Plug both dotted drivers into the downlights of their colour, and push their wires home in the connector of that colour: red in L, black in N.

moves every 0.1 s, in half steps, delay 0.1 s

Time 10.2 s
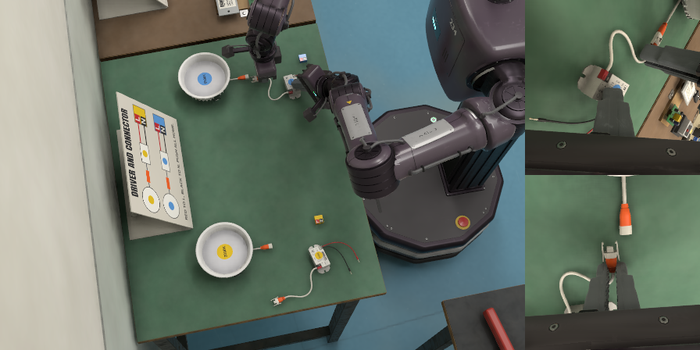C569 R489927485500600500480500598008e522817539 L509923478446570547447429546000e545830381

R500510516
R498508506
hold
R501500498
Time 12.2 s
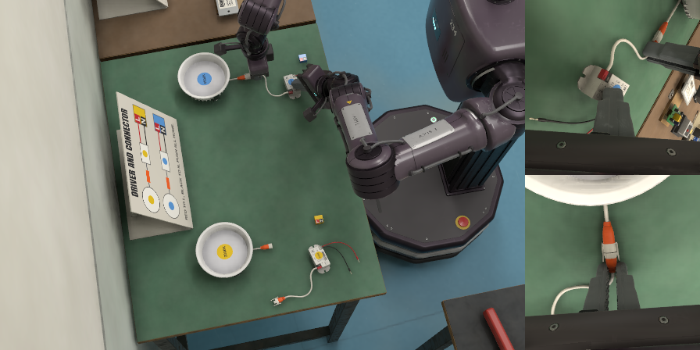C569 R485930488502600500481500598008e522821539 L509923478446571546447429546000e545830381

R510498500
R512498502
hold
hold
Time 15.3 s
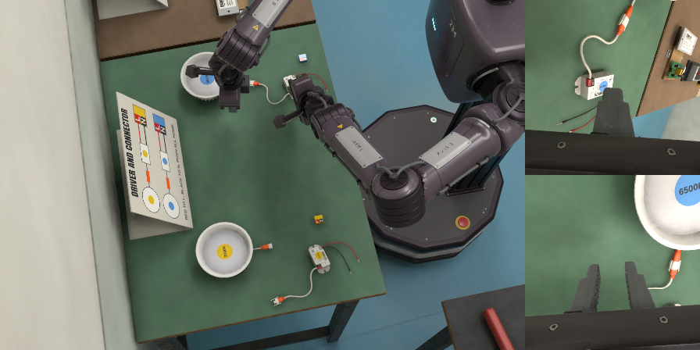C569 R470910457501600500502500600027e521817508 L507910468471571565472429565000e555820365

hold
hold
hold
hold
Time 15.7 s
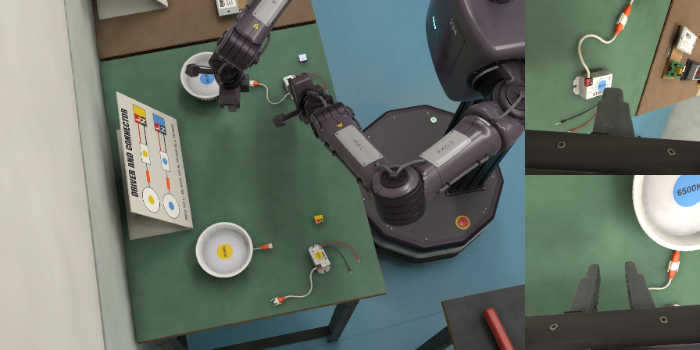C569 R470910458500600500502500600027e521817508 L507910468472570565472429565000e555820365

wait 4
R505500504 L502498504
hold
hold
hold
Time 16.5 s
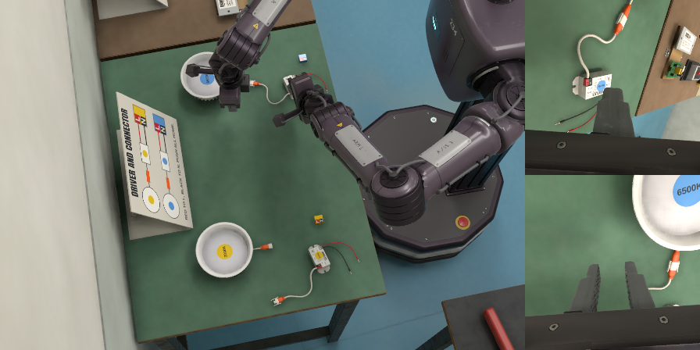C569 R470910458500600500502500600027e521817508 L507909469471570565472429565000e554820365

B501503503
B502511512
B504523525
B506534538
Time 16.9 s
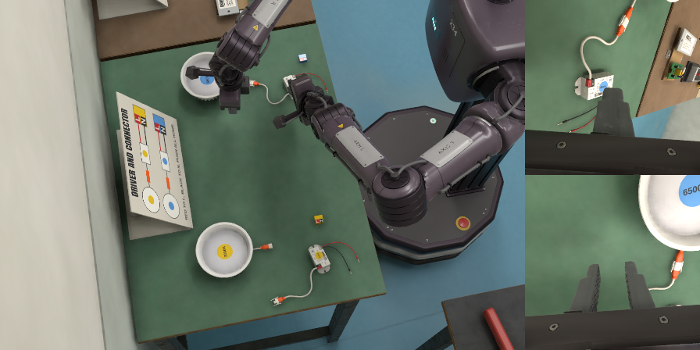C569 R470910456500600499501501600027e521817505 L507909467471571565471429565000e556820362

R505498488 B507544548
B507551555
L504498498500500500500 B508555559
B508556561
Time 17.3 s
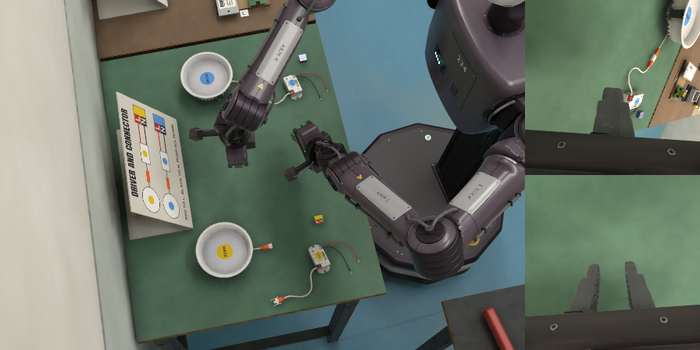C569 R475910414501600500486500599027e518817471 L509910430462570560462429559000e573820335

B508555561
B507550556
B506544549
B505536539
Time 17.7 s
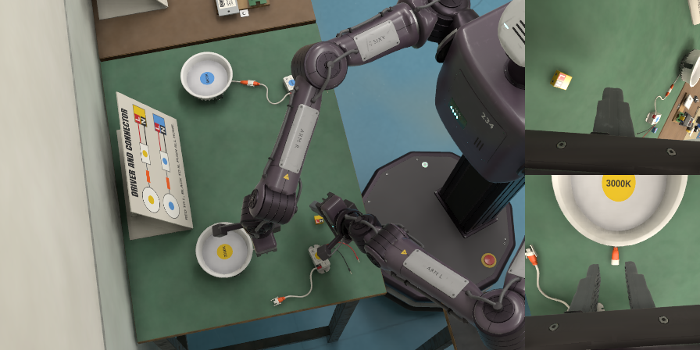C569 R489910363500600500468500595027e520817428 L520910385451571552452429551000e600820305

B504525527
B502512514
hold
hold
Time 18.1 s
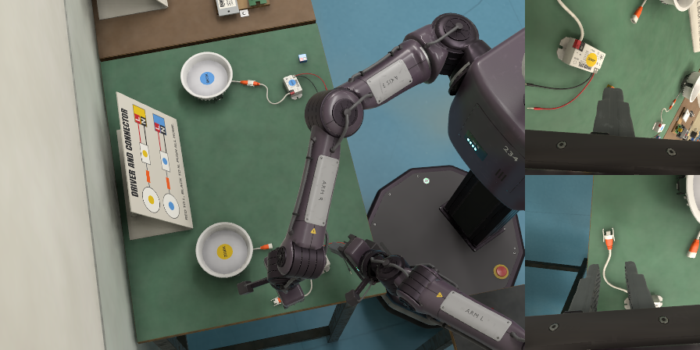C569 R500910339500600500460500592027e525817408 L529909364447570547447429547000e615820292

hold
hold
hold
hold
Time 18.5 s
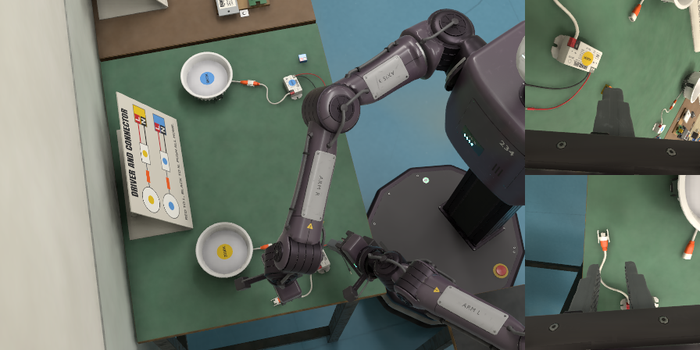C569 R499910342501600500460501592027e525817408 L528910366447571547447429547000e615820292

hold
hold
R502508504 L497506500
R504522501 L494514498
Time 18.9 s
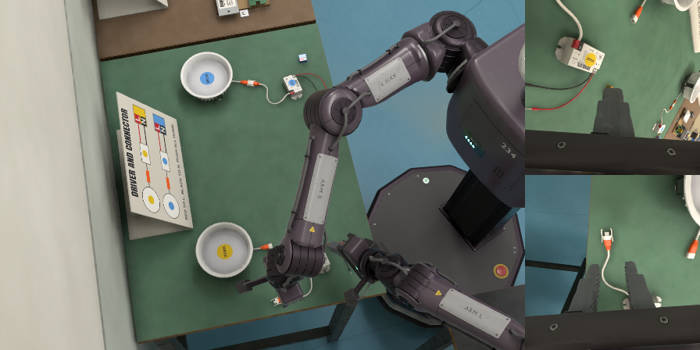C569 R500910340500600500460500592027e525817408 L528910365447571547447429547000e615820292

R507540498 L491526492
R507552498 L486534489
R507556498 L485536490500498500500
R506552499 L485536493
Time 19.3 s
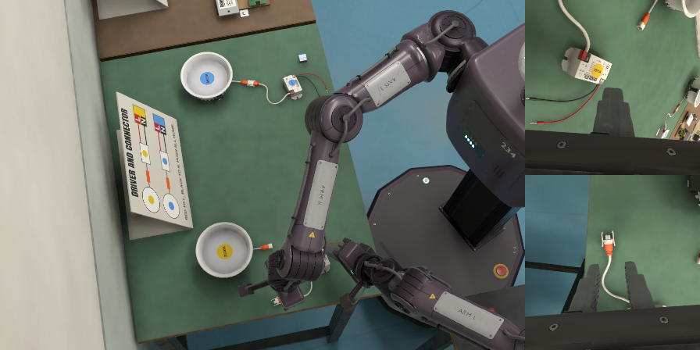C569 R500918340501600500460500592027e526822406 L526915363447571547447429547000e613824292

R504542501 L491532495
R503532503 L495524496
R503520503 L498516499
R505512504 L502510501e500520500
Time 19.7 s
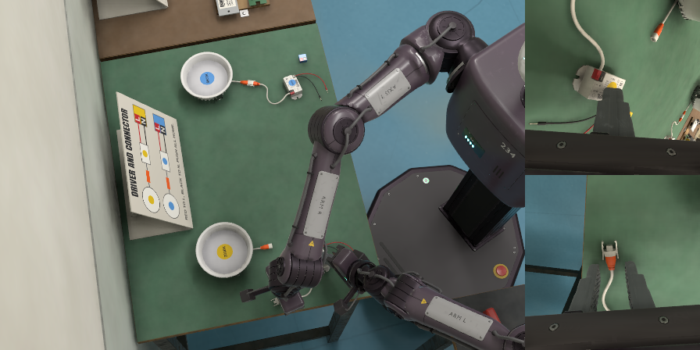C569 R501929339500600500460500592027e528829403 L523922362447571547447429547000e611828294

hold
R502500504
R500500503500502500496 L502504501
hold
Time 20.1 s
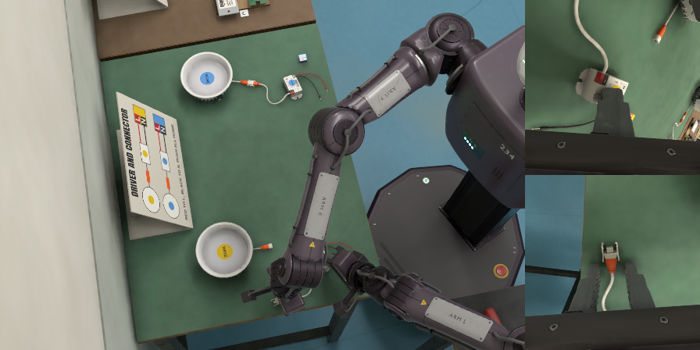C569 R501930339500600500460500592027e527831404 L523923362447570547447429546000e611830293

hold
hold
R502500504500500500496
hold
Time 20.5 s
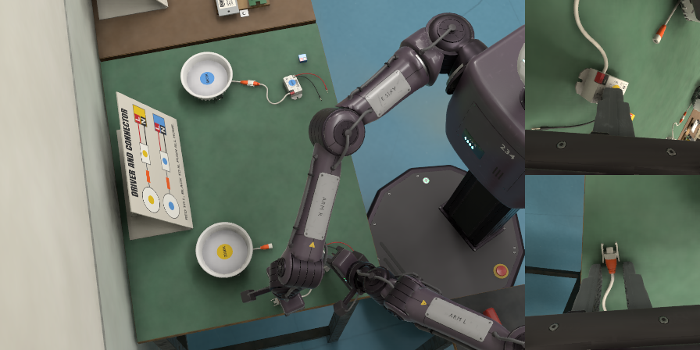C569 R501930339500600500461500592023e528831403 L523923362446570547447429546000e611830293

R503500503500500500496
hold
R503500503500500500496
hold
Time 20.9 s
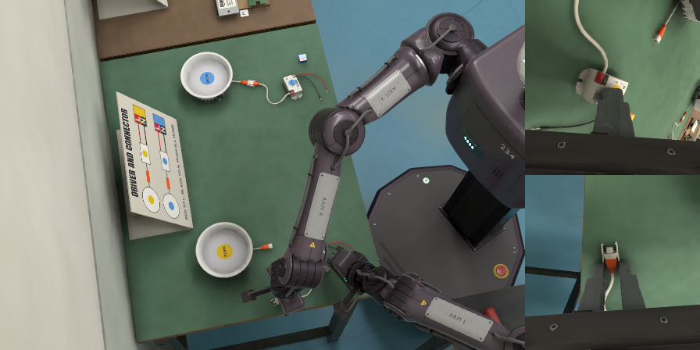C569 R501930339500600500461500592015e528831403 L523923362446570547447429546000e611830293

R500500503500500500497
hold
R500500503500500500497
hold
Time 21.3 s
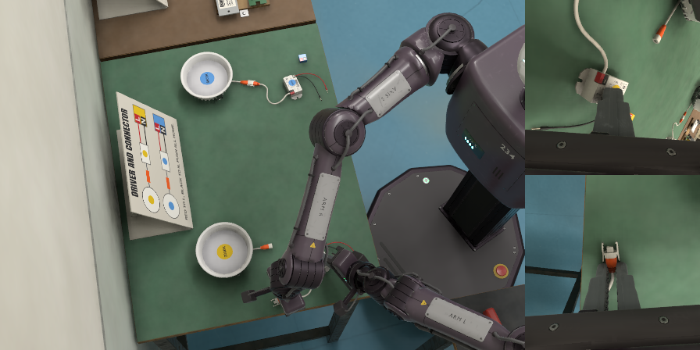C569 R501930339500600500461500592008e528831403 L523923362446570547447429546000e611831293

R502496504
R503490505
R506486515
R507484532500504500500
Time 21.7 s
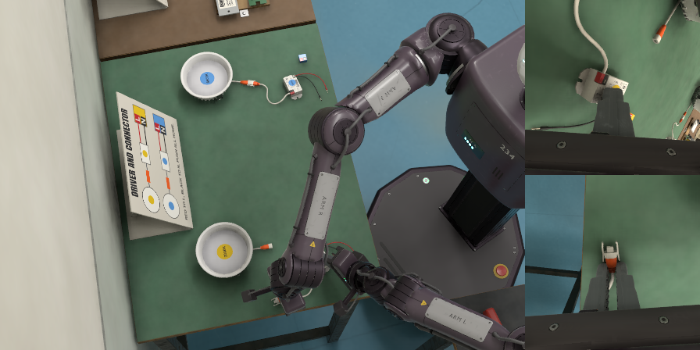C569 R502929339500600500461500592008e527830404 L523923362447570547447429546000e611830293

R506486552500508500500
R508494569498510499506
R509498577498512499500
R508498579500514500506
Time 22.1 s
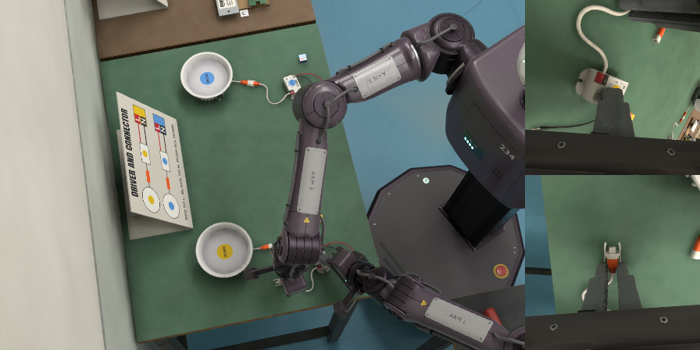C569 R503927351500600499467501594011e519826416 L523923362447570547447429546000e611830293

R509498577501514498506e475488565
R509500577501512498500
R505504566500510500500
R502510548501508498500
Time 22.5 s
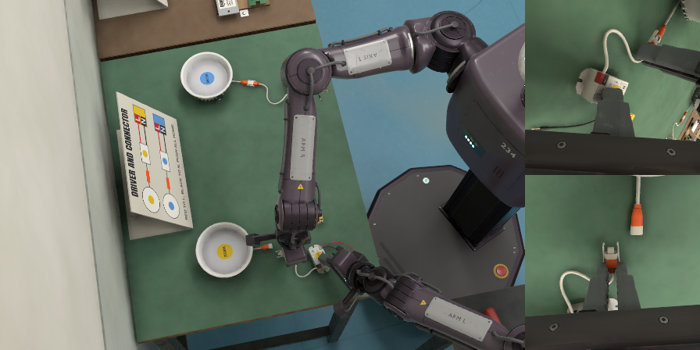C569 R504927366500600499475501597008e513824433 L523923362447570547447429546000e611830294

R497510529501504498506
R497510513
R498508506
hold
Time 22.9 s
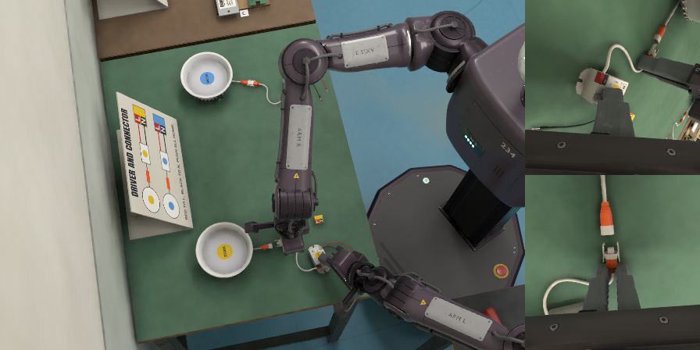C569 R504929373501600500479501598008e511825439 L523923362447570547447429546000e611830294

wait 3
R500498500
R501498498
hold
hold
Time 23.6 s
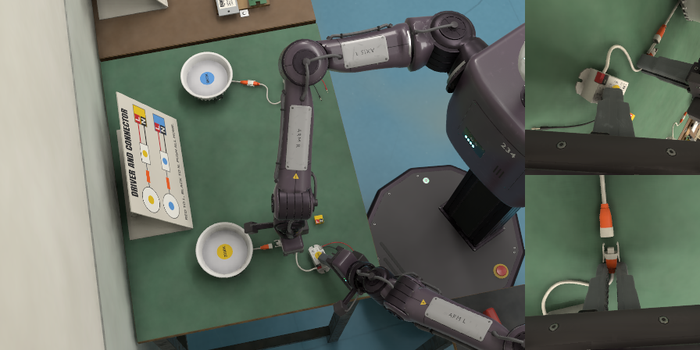C569 R503930373501600500479500598008e512825438 L523923362447570547447429546000e611830294

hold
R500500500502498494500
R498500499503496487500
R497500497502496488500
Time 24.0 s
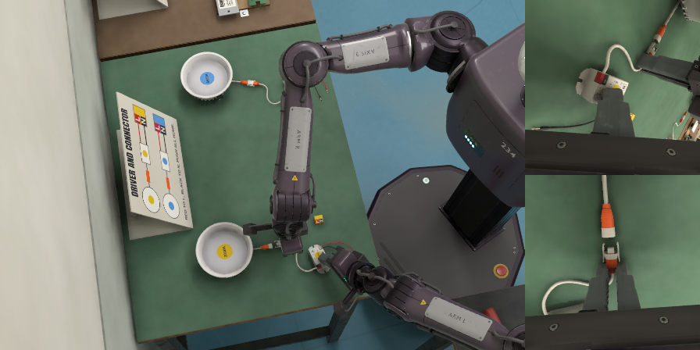C569 R503930373502600500479500598008e512825438 L523923362447570547447429546000e611830294

R496498499501498493500
R494498501
R492500501
R488500498
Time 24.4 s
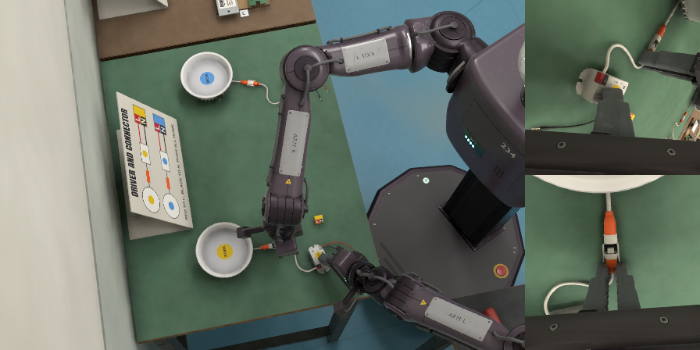C569 R502930372509600502477501597008e512826436 L523923362447570547447429546000e611830294

R488498498
R490498500
R492500501
R499500502
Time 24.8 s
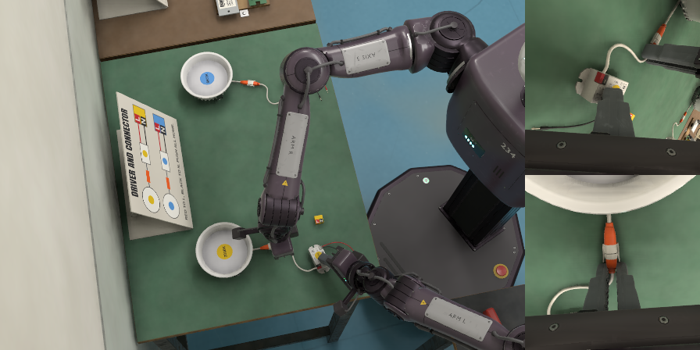C569 R499930372509600502477501597008e512826435 L523923362447570547447429546000e611830294

hold
R507498504
R510498503
hold
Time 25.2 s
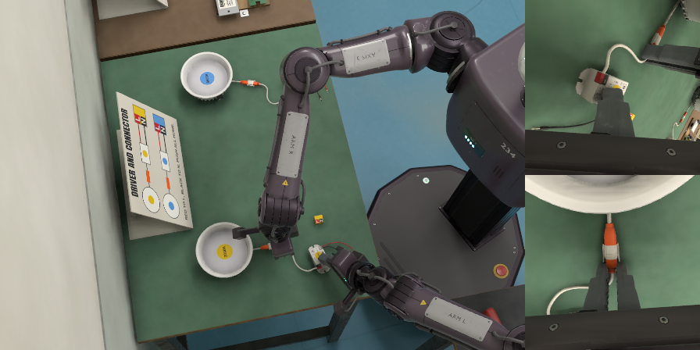C569 R500930372509600501477501597008e512826435 L523923362447570547447429546000e611830294

R503500503
hold
hold
R502498501500498500516
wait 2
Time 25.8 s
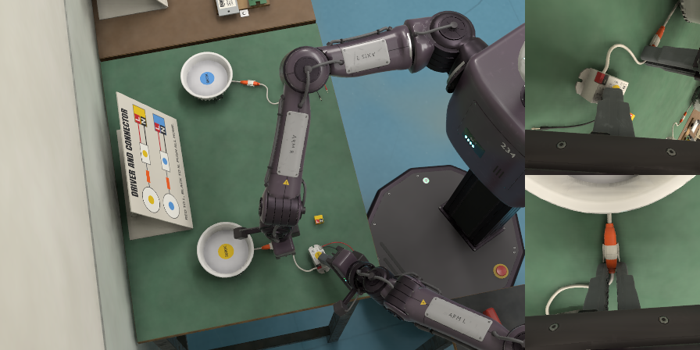C569 R500930372508600501476501597008e512826435 L523923362447570547447429546000e611830294

hold
hold
hold
hold
R502490501 L502500501
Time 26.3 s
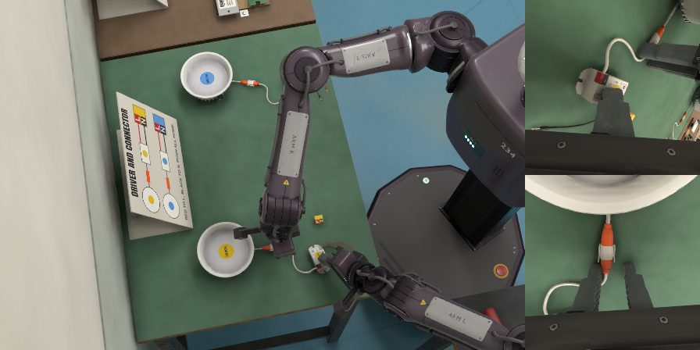C569 R500930372508600502476501597024e512826435 L523923362447570547447429546000e611830294

R503478503500502500500 L502494501
R505468504500508500500 L502484501498498499500
R509464508500514500503 L504476501497498497500
R518474512500532503500 L511472499494498492500
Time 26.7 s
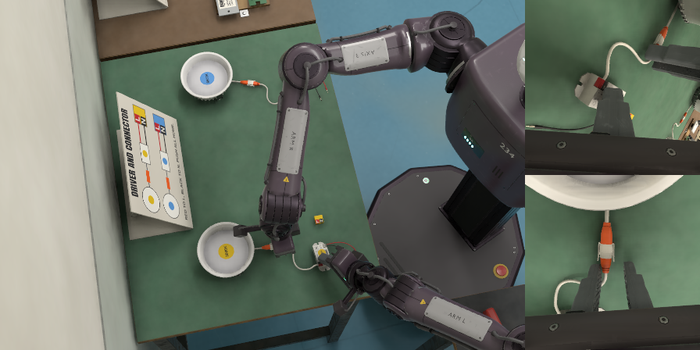C569 R501926372509600501479501598024e512824437 L523922362447571546446430546000e611829293

R527488517500550503504 L517472498489494488510
R532496521500558503500 L523474498484490482507
R531498523500562503506 L527476496482488475508
R531500523502564501500e498510527 L529478493479488472500
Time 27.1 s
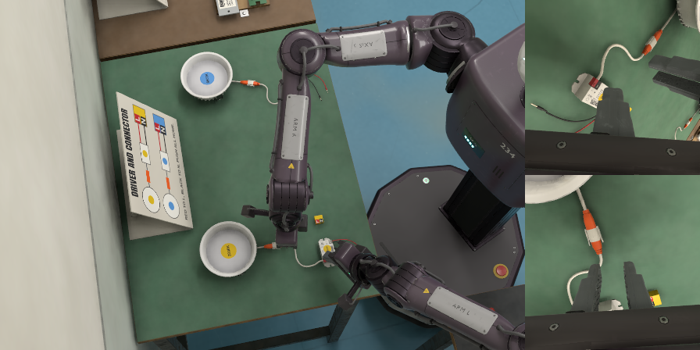C569 R505922376506600499513501599024e511824444 L526916361452579538438439549000e610822294

R532500521502564501507e498508522 L532480493477488471509e464450535
R530500520502562504500e499510520 L533484491479486469500e460456539
R532502521503562503500 L533488491480486468500e460464542
R532502521503564503500 L532494493481486469500
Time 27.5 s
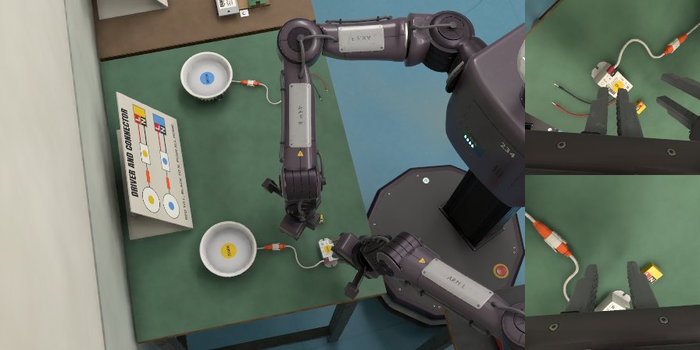C569 R512922380503600497558501582031e510827451 L533912359468593520422462550009e603811301

R532502521503564503504 L532498493483486468504
R533502520503562500500 L529498493484488469500
R530502520503560500500e500500500 L525498495488490474500
R524500515502548501500e500496500 L521498497490492481500
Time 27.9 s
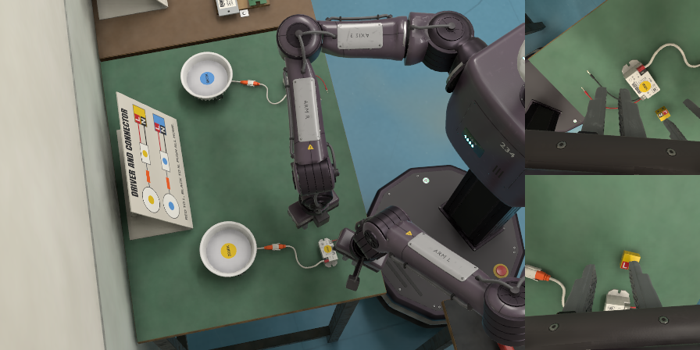C569 R519923385501600498589500545035e511830455 L539911358490599505411489544013e595807310

R519500508502532501500 L515500497493494489500
R511500506503518500500 L508500496497498495500
R504498501
R503498500500500500500
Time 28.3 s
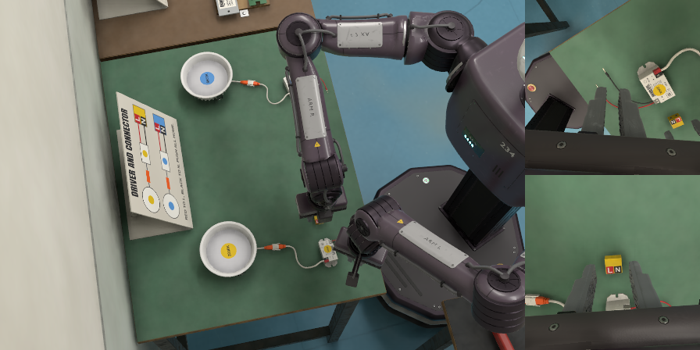C569 R522924388500600500598500519035e511830456 L542911357500600500409500541013e592806314

hold
hold
hold
R504500498 L504498498
hold
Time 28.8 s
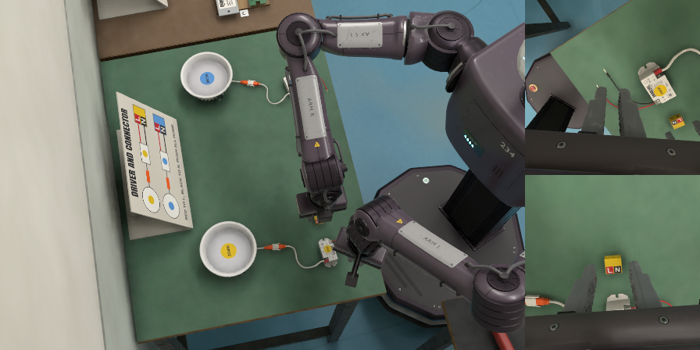C569 R522923388500600500598500519035e511830456 L542911357500600500409500541013e592806314

L504500498
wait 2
L503498500
R503500500
R503506500
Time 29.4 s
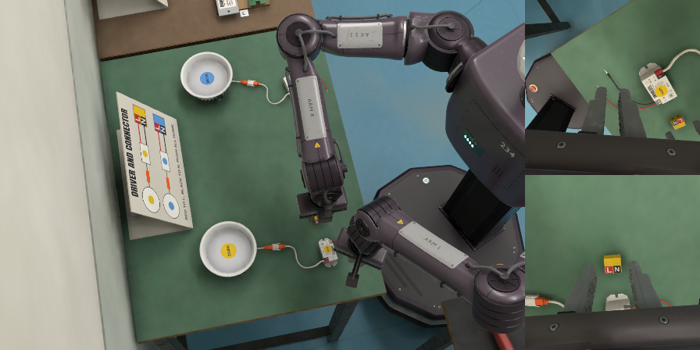C569 R522924387500600500598500519035e511830455 L542911357500600500409500541013e592806314

R503516500
R503526500
R503526500
R503518500
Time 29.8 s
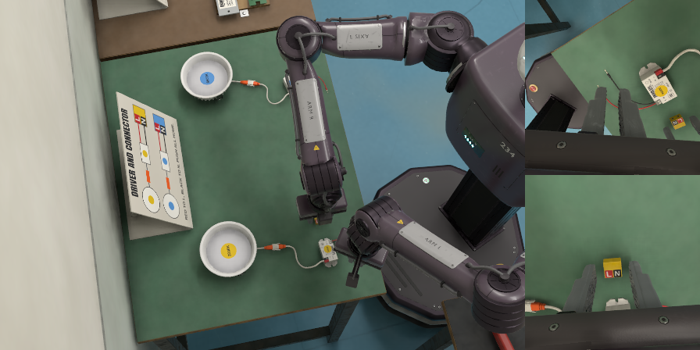C569 R522926387500600500598500519035e511832455 L542911357500600500409500541013e592806314

R503510500500502500465
hold
hold
hold
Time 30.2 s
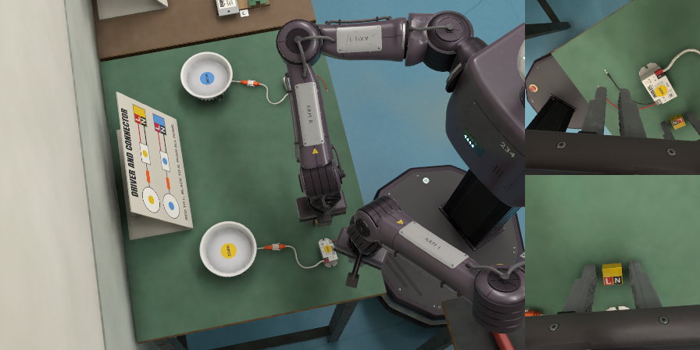C569 R522930387500600500598500518033e511833454 L542911357500600500409500541013e592806314

hold
hold
R503496500
R503486500
R503474500499498502500
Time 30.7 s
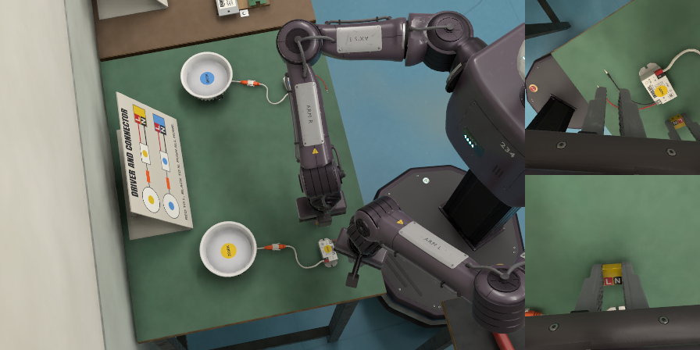C569 R522930387500600500598500518019e511833454 L542911357500600500409500541013e592806314

R503466500
R502468494499486504500e499480492
R501478483498466512500e498480480
R500488474493452518500e500486484
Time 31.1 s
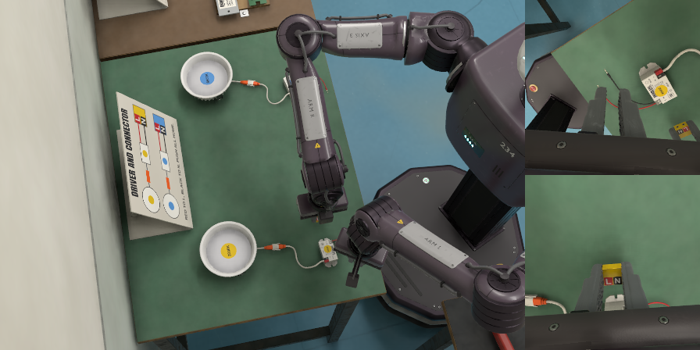C569 R523924387499600499597502523019e511830455 L542911357500600500409500541013e592806314

R500492472491442521500
R500494472488436521500 L503500500500496500500
R500496472483436520500 L503504503500490500500
R499494470480436518500 L502506504500480500500
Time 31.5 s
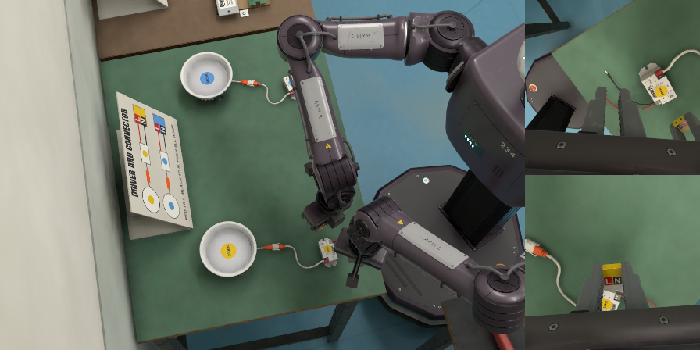C569 R522922382488599491581515556019e510827454 L542911356500600500409500541013e592806314

R499494470480436515500e501498543 L503510505500470500500
R500496469480436512500e506498544 L503514505500464500500
R500496469477436509500e506504552 L503516505500464500500
R499496470474434507500 L503516505500464500500
